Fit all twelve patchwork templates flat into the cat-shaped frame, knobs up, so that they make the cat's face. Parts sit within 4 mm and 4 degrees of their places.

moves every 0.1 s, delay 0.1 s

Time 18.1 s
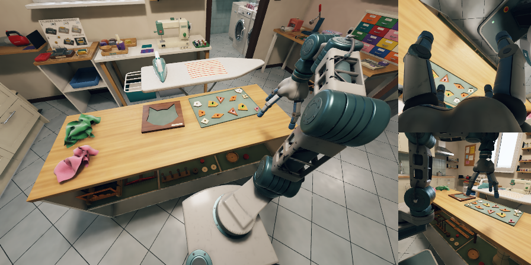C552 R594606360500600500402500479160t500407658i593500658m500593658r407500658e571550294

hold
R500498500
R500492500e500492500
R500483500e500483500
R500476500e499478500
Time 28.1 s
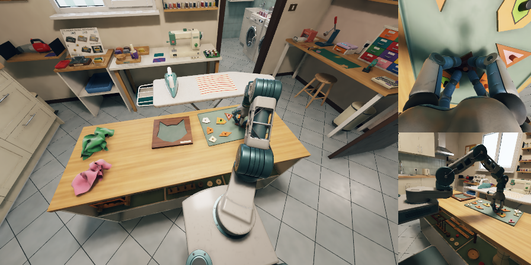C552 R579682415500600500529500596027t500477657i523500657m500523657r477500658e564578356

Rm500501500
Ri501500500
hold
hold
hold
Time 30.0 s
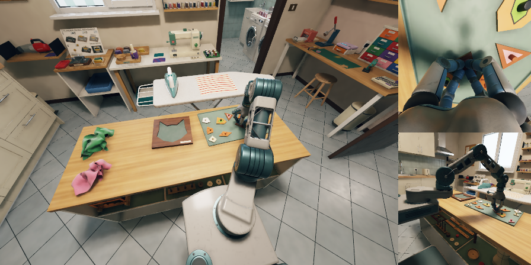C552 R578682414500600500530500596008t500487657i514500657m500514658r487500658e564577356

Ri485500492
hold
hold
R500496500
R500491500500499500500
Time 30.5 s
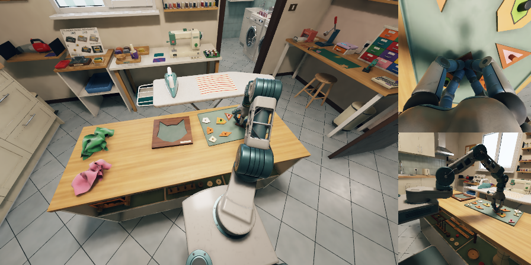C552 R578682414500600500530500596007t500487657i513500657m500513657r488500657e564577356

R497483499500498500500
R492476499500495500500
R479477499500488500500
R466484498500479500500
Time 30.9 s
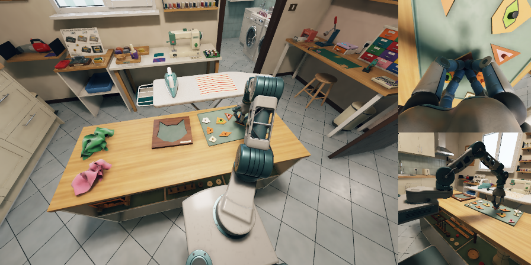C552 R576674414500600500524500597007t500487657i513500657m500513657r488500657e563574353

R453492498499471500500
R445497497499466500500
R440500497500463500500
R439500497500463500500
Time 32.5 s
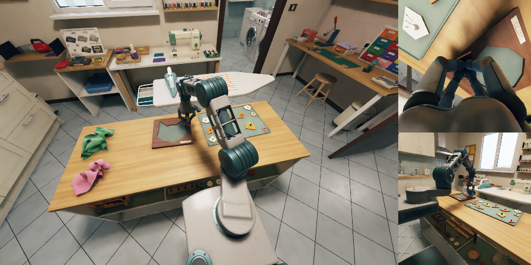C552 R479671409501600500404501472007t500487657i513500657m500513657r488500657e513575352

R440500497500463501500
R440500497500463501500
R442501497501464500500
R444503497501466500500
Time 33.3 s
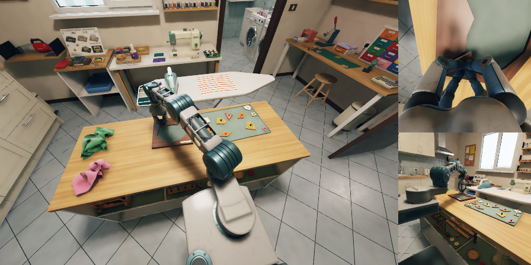C552 R436674407500600499464500407007t500487657i513500657m500513657r488500657e483595353

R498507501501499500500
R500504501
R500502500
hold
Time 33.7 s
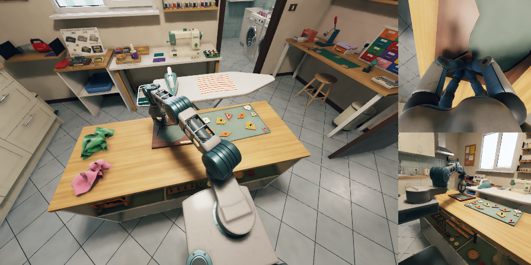C552 R435676407500600500466501406007t500487657i513500657m500513657r488500657e481598353

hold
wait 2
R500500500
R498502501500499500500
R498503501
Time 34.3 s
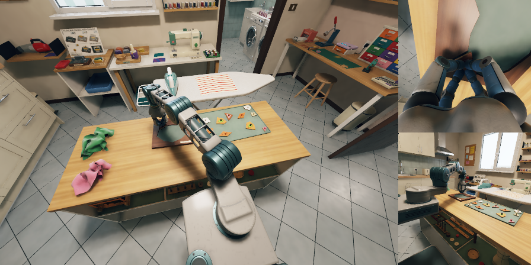C552 R435677407500600501466501406007t500487657i513500657m500513657r488500657e481598353

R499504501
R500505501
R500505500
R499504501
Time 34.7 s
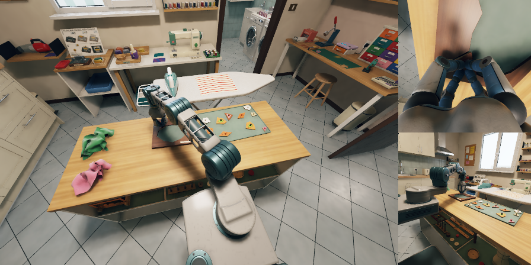C552 R434679408500600500466501406007t500487657i513500657m500513657r488500657e480599354

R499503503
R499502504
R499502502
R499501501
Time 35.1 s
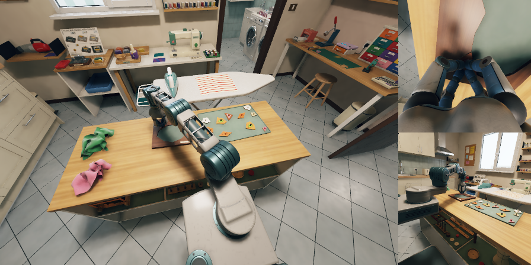C552 R434680409500600500466500406007t500487657i513500657m500513657r488500657e479601354

R500501501
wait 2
Rt500505498i490501495m500490495r510501495
Rt500501500i498500499m500498499r502500499
Rt500498500i502500500m500502500r498500500
Rt500496500i504500500m500504500r496500500
Rt500494500i506500500m500506500r493500500
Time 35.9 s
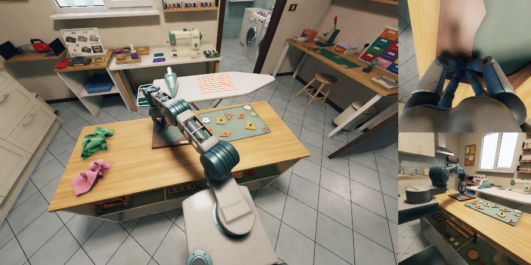C552 R434680409500600501466501406010t500486657i515500657m500515657r486500658e479602354

Rt500494500i506500500m500506500r493500500
Rt500497500i504500500m500504500r495500500
Rr498500500
R500498500
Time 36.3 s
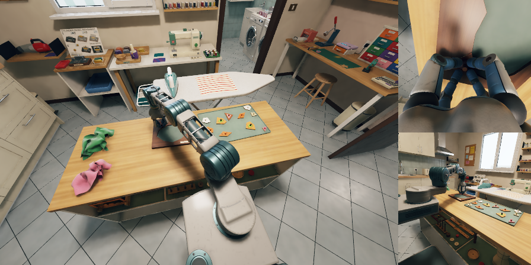C552 R434680409500600501466501406021t500480657i521500657m500520657r479500658e479602354

R500495500t500499500
R501489500
R505481501
R515478502500501500500e514486502
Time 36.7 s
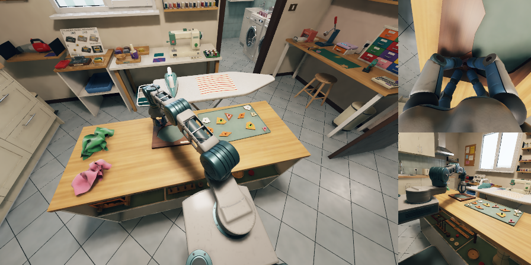C552 R434677409500600501466501406022t500479657i521500657m500521657r479500658e479601354

R531483506499504500500e527481504
R547491510499506500500
R559497513500506500500
R564499513500507500500
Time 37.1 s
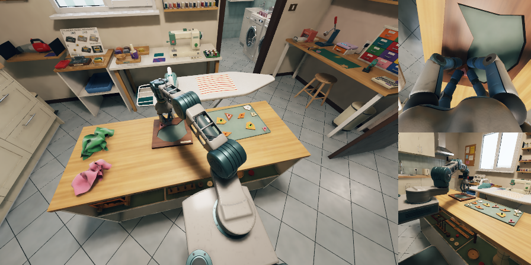C552 R449671412500600501461501408022t500479657i521500657m500521657r479500658e489593355

R568499514499508500500
R568500514499508500500
R567500514500507500500
R567500514500507500500
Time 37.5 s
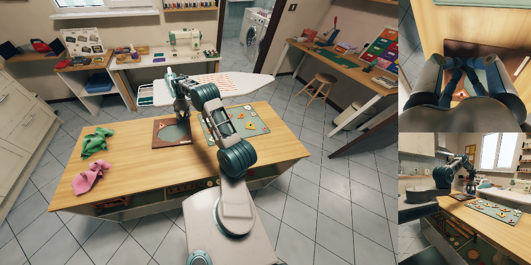C552 R474671417500600500452500412022t500479657i521500657m500521657r479500658e508584357

R568500514500508500500
R568500514500508500500
R567499514500508500500
R567499515500508499500
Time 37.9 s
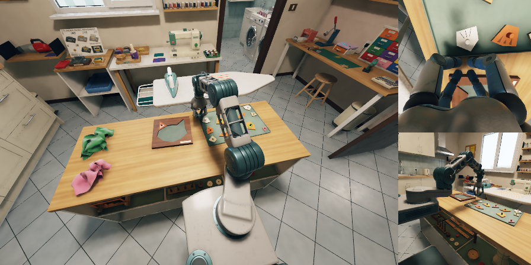C552 R505671424500600501442500419022t500479657i521500657m500521657r479500658e525580359

R567500514499507499500
R567500514499507500500e537509506
R567500514500508500500e537512506
R567502514500508500500
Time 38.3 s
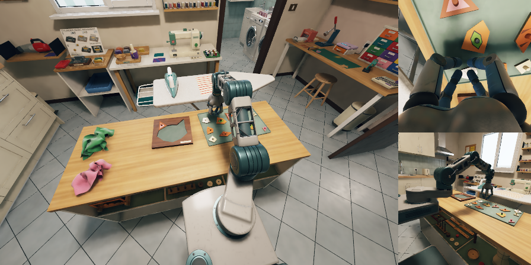C552 R530671429500600500434500425022t500479657i521500657m500521657r479500658e540582361

R561505513500507500500
R551510511500506500500
R535515507501504499500
R519518504501502499500
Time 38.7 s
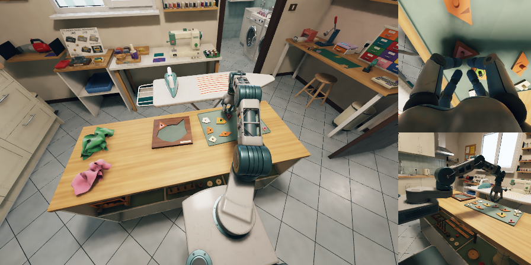C552 R558674434499600499426499433022t500479657i521500657m500521657r479500658e553589365

R507518502
R502515501
R500510500
R499504500
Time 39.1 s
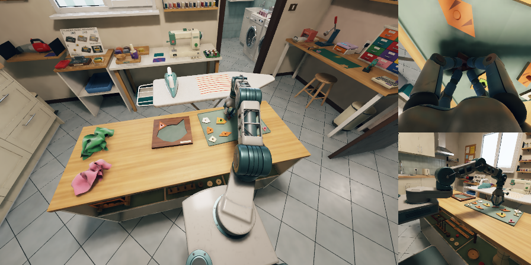C552 R561681435500600500425500433022t500479657i521500657m500521657r479500658e555594366

hold
hold
R499501501
R499502502t500504500i496500500m500495500r505500500
hold
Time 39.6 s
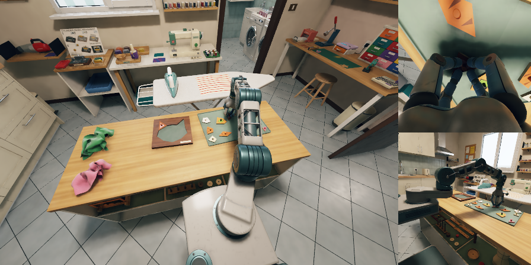C552 R561681435500600500425500433022t500479657i521500657m500521657r479500658e555594367

Ri496500500r505500500
Rt500504500i495500500m500495500r506500500
Rt500504500i495500500m500495500r505500500
Rt500504501m500495500r506500500
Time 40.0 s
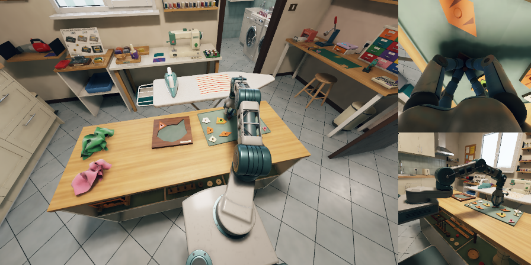C552 R561682436500600500425500433013t500483657i516500657m500516657r485500658e555595367

Ri501500500m500499500r501500500
Rt500503498i494500497m500494497r507500496
Rt500506495i488500493m500488493r512500492
Rr512500493
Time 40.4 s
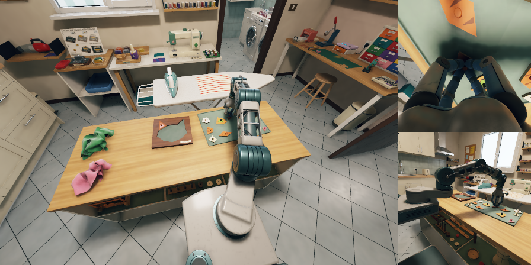C552 R561682436500600500425500433009t500486658i515500658m500514658r487500658e555595367

Ri489500495m500490494r511500494
hold
hold
R500496500i489500494m500489494r511500494
